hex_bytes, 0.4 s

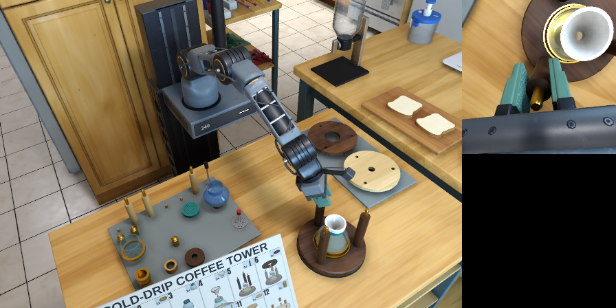R 209 825 667, 41 91 -9, -21 0 -98, 25. Base. Camera 1837, -5 69 72, 100 7 0

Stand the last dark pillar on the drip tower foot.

7F480282880080080096E800800800
